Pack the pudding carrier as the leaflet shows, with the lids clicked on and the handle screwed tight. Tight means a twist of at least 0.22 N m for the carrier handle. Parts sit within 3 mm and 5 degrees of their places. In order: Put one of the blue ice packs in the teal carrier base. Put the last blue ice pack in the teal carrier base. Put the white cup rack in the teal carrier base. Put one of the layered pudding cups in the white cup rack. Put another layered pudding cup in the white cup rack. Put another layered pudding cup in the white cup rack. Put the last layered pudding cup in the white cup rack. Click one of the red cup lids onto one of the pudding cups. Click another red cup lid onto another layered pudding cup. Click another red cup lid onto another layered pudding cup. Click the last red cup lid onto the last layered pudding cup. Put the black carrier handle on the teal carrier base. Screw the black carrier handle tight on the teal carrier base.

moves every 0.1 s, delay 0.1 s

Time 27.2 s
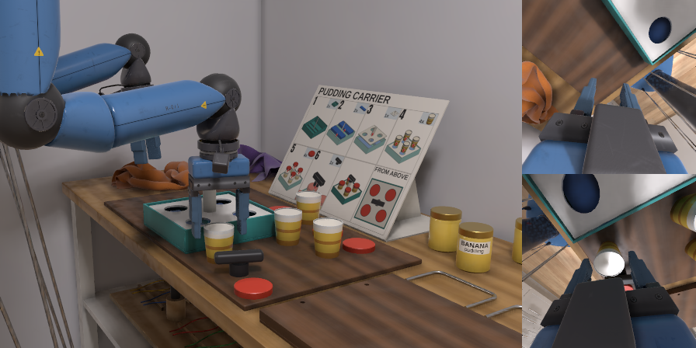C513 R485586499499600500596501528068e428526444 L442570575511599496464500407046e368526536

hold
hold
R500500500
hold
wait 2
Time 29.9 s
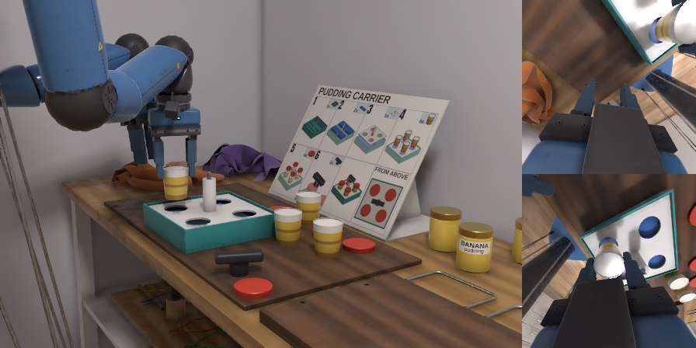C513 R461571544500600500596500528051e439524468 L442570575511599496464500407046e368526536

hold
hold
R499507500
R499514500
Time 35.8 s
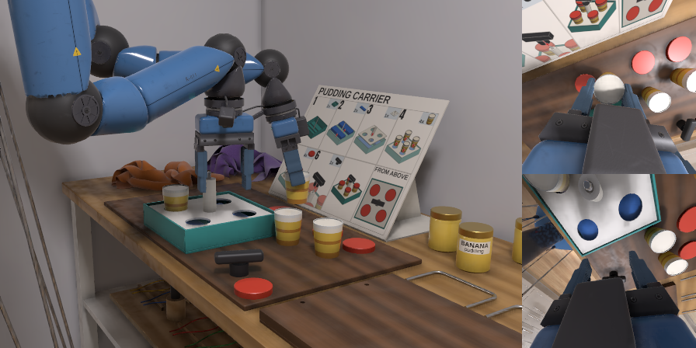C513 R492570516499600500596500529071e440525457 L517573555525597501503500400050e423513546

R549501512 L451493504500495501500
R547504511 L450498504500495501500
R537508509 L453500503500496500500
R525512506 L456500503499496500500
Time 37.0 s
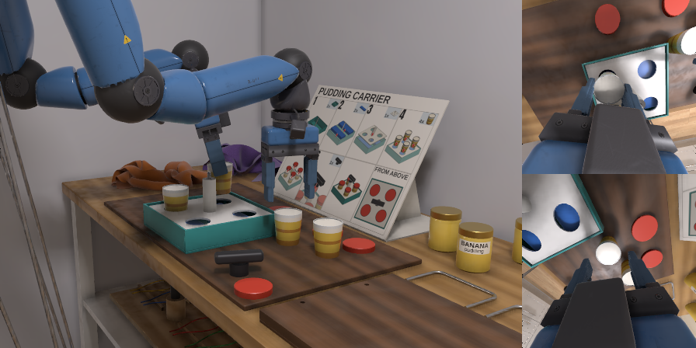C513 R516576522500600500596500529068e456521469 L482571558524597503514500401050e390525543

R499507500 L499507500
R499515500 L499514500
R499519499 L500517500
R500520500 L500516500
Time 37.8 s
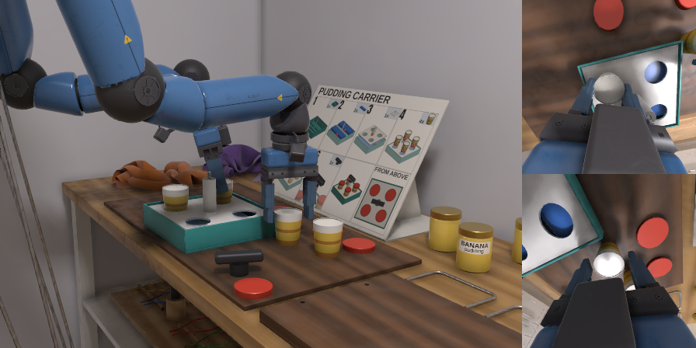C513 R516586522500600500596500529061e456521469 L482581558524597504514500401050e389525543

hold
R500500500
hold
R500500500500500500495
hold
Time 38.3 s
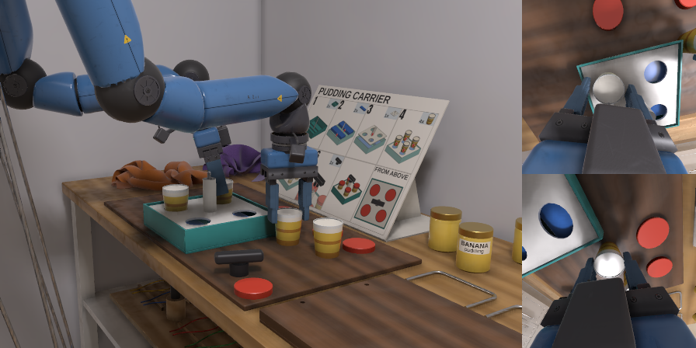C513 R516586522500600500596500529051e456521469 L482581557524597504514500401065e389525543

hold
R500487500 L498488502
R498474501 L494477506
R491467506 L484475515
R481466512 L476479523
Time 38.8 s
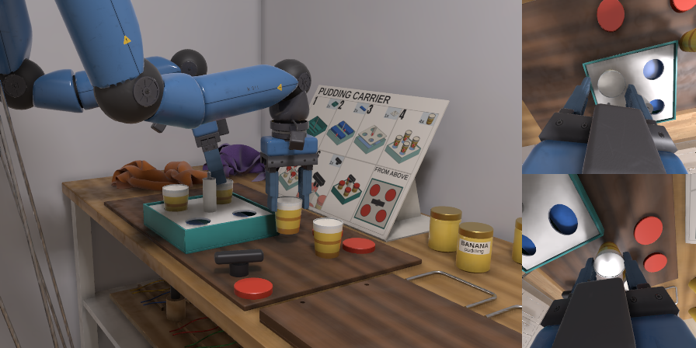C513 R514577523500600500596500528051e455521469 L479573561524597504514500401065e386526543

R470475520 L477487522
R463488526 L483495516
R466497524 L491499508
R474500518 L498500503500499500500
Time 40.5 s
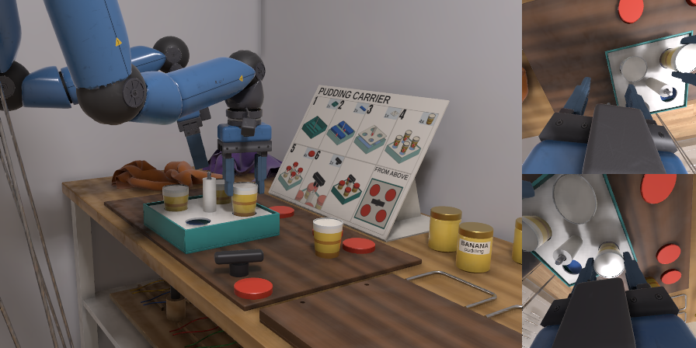C513 R495579536500600500596500529051e449522471 L471570568524597504515500401065e382526543

R500504500
hold
hold
hold
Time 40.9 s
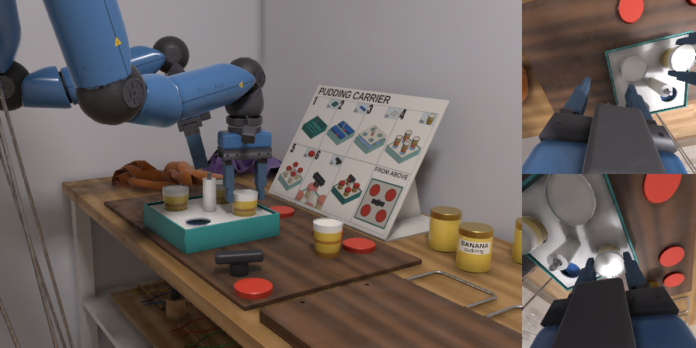C513 R495581536500600500596500529056e449522471 L471570568524597504515500401065e382526543

hold
hold
hold
R501489498500501500500 L512500500500500501507
R505479496500502500500 L526500500499500502500
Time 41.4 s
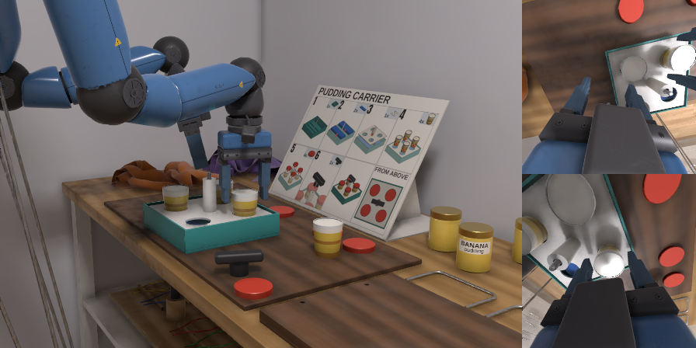C513 R495580536500600500596500528066e449522471 L472570568524597504515500401065e384526543

R515478489500506500505 L540501500499500503500
R525481481500510500500 L550503499500500504500
R533489474500513500500 L554505499500500505500
R539497469500516500497 L552509499499500504500
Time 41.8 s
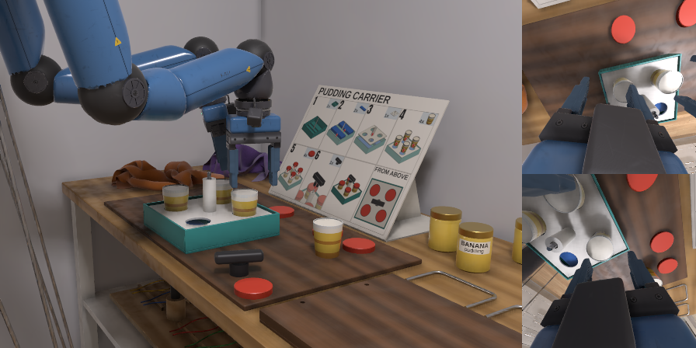C513 R503571530500600500598500517071e452522469 L491571568519598503515500401072e406521548

R541500467499517500500 L548515499499500503500
R540500467499516500500 L542521500499500503500
R537501469500515500500 L529523500500500502500
R534502472500514499500 L516523500
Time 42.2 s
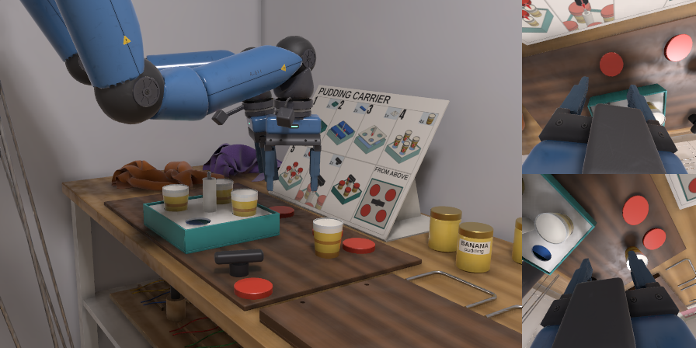C513 R521571515499600500600501492068e459520468 L511579568512599501515500401072e427510551

R526506478499511499500 L506518500
R518510485499508500500 L501510500
R509510492500504500500 L499504500
R503507497500501499500
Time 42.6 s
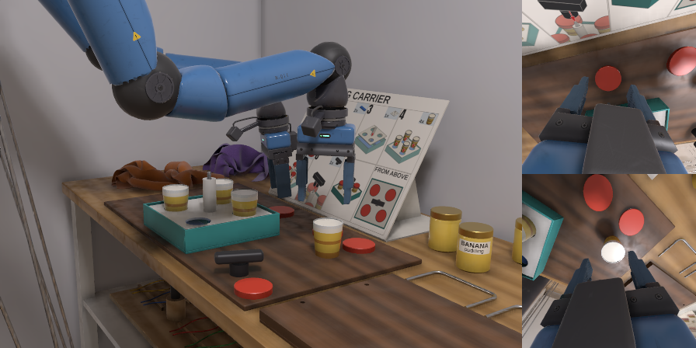C513 R532574507499600500597501477068e463519467 L514585568512599502515500401072e430508552

R501504499
hold
hold
L500500500
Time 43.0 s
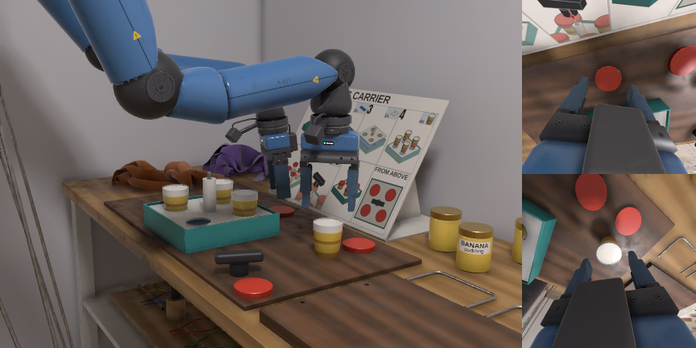C513 R532576507500600500597500477068e463519467 L514585568513599502515500401072e430508552

R499501500
R499507500
R499514500
R500519499
R500520499
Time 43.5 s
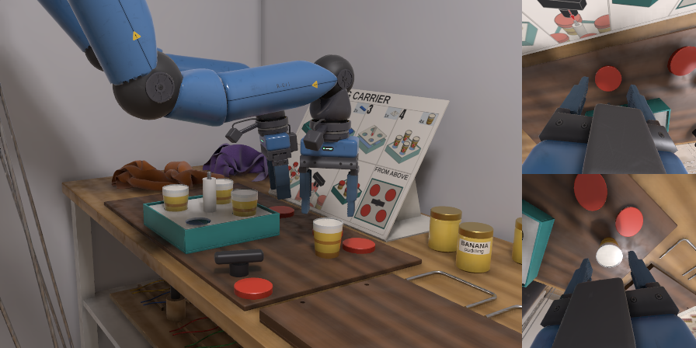C513 R532580507500600500597500477068e463519467 L514586568513599502515500401072e430508552

R500514500
R500507500500500500479
R500503500
R500502500
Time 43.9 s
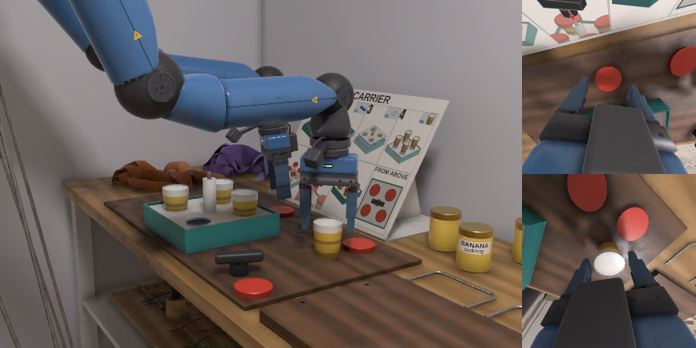C513 R532586506500600500597500477065e463519467 L514586568513599502515500401072e430508552

hold
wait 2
R500500500500500500495
hold
hold
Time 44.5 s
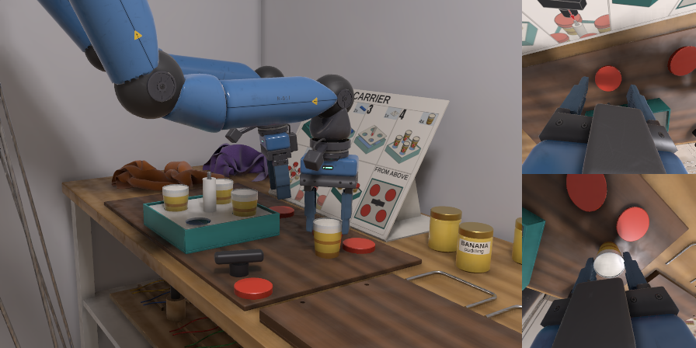C513 R532586506500600500597500477051e463519467 L514586568513599502515500401072e430508552

R498490501
R494479502
R483473505
R469472508
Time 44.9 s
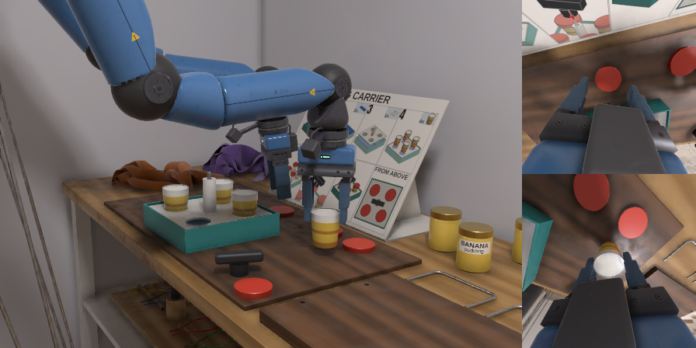C513 R529579507500600500597500477051e460520466 L514586568513599502515500401072e430508552

R459477512
R453485514
R450492514
R450496514
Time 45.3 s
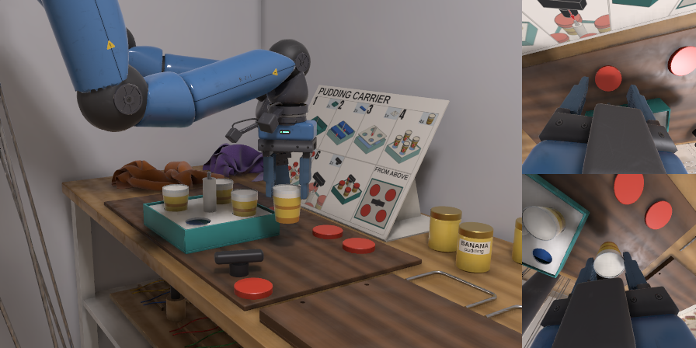C513 R509571513501600500597499477051e448524462 L514585568513599502515500401072e430508552

R450498515
R450500515
R452500514
R456500513
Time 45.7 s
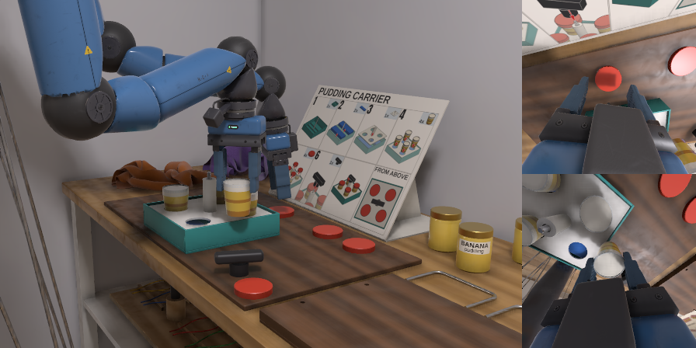C513 R487571519501600499597499477051e439526457 L514586568513599502515500401072e430508552

R464500511
R473500508
R483500505
R490500503
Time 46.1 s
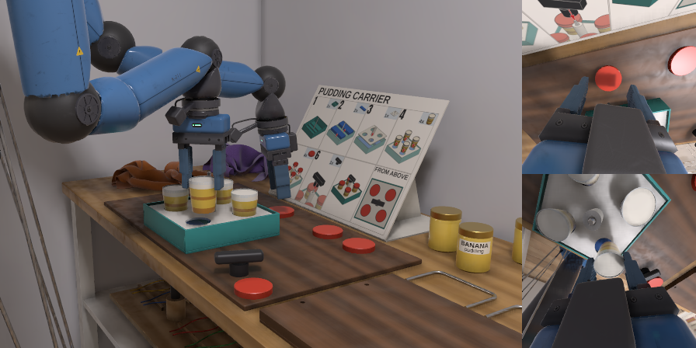C513 R475571523500600500597499477051e436526455 L514585568513599502515500401072e430508552

R495500501
hold
hold
hold
R500507500 L500508500
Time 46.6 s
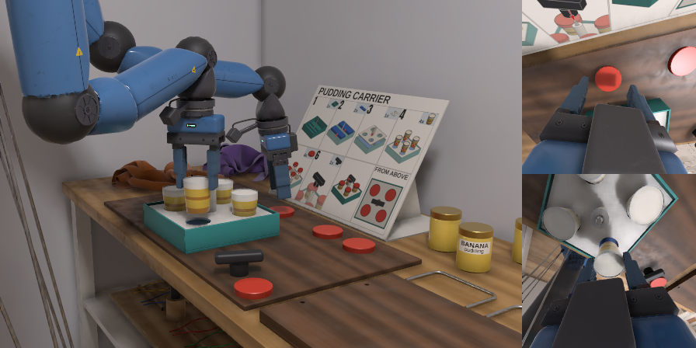C513 R474571523500600500597500477051e436526454 L514586568513599502515500401072e430508552

R500514500 L500516500499500501500
R500517500 L500520500
R500516500 L501519500
R500512500 L500515500
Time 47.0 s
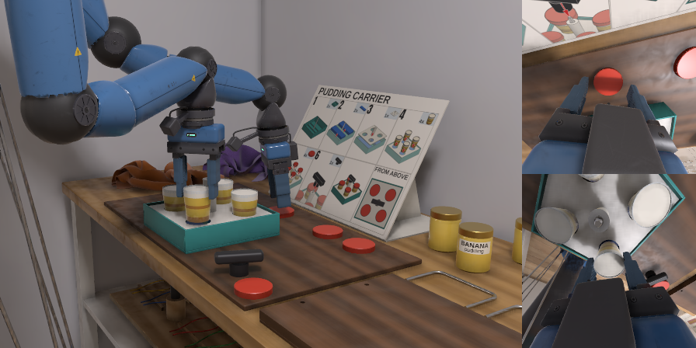C513 R474577523500600499597500477051e435526454 L514593568512599501515499401072e435505553

R500508500500500500515 L499507500500500499480
R499504500 L499503500
hold
L500500500
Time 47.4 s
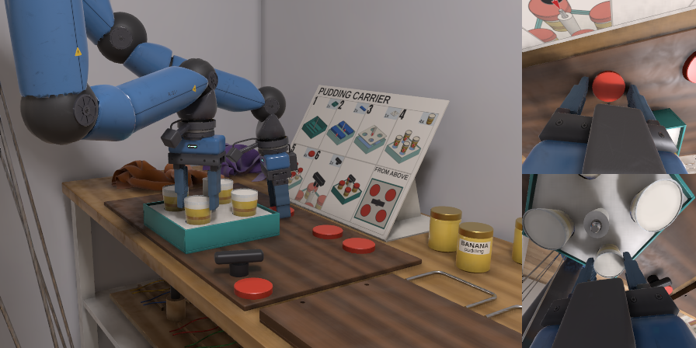C513 R474581523500600499597500477059e435526453 L514596568512599501515499401072e436504553

hold
hold
hold
hold
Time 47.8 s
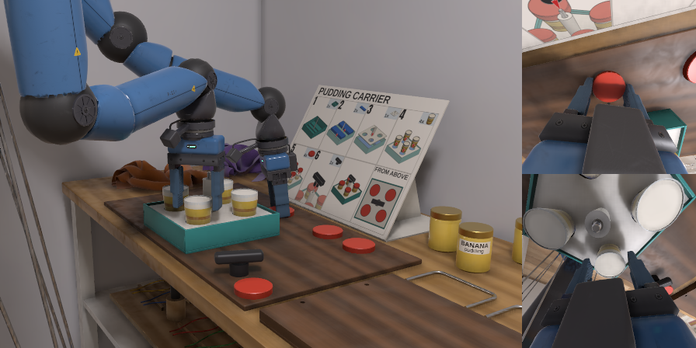C513 R474581523500600499597500477066e435526453 L514596568512599501515499401058e435504553

hold
R501490500500501500500
R505481501501502500507
R516480503501504500500
R529483505501506500500 L500500500
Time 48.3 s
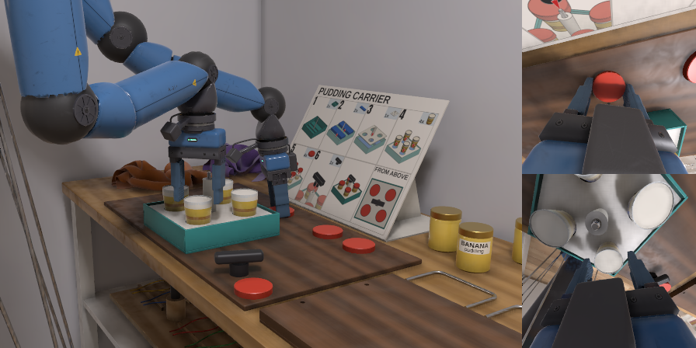C513 R475575524500600500597500475066e437526455 L514596568512599501515499401058e436504553

R540490507502509499500
R546496508503511499500
R549499508502512499500
R550500508502512498500
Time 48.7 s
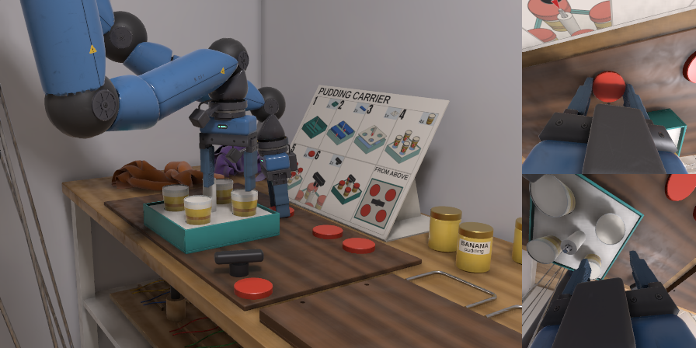C513 R494572527501600504592501461073e445524464 L514596568512599501515499401058e436504553

R549501508503512498500
R549502508503512498500 L500498500
R549504508502512498500 L499488500
R547508507502512498500 L498476499
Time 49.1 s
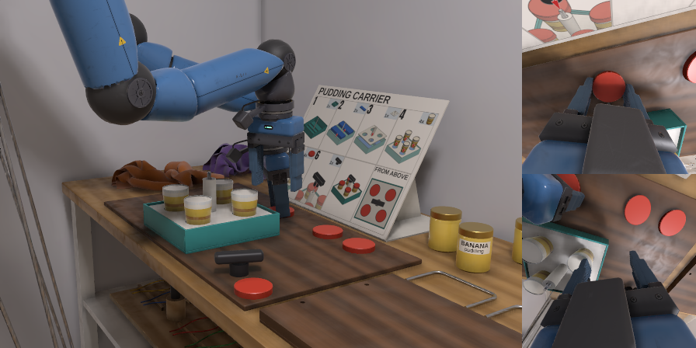C513 R516573531504600507583501444073e458519472 L514595568512599501515499401058e434505553

R540513506502510498500 L493466497
R532517506502508498500 L487459496500499501500
R523519504501506498500 L475461492500497501500
R513520502501503498500 L464467488500495500500
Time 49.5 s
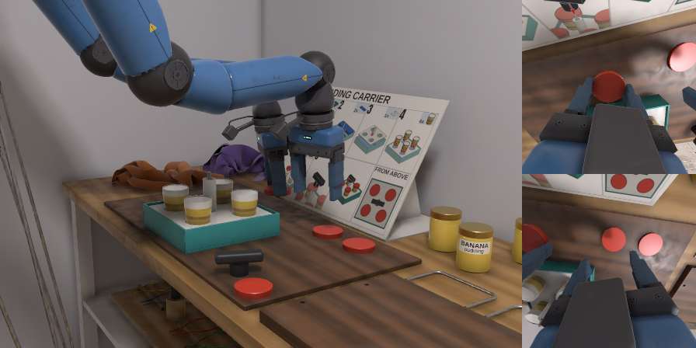C513 R533579533507599509574501433073e468514478 L510579567513599501516499401058e422514550

R506516501 L456477486500495500500
R501510501 L453488485500495501500
R499505500 L458496486500495501500
R499502500 L467499489500496501500
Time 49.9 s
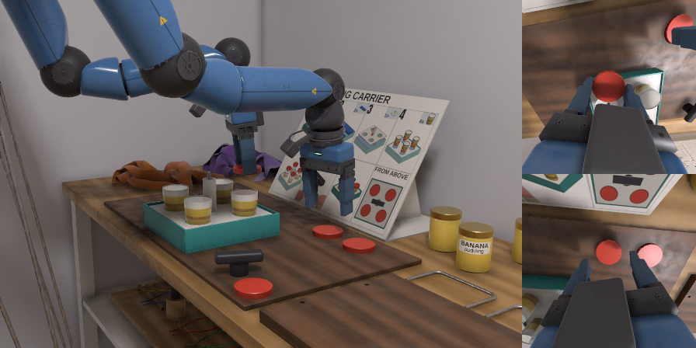C513 R536585534508599509573501432073e470513479 L491571560513599503524500403058e403522546

L478501493
L487501496500499501500
L494500498
L498500499500499500500
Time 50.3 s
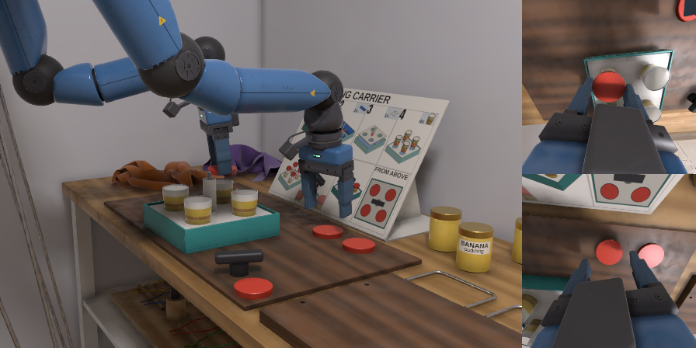C513 R536586534508599509573500432073e470513479 L482571558512599503527500404058e397524544

hold
hold
R500502500497501503500 L500507499
R500506500494500505500 L500514499
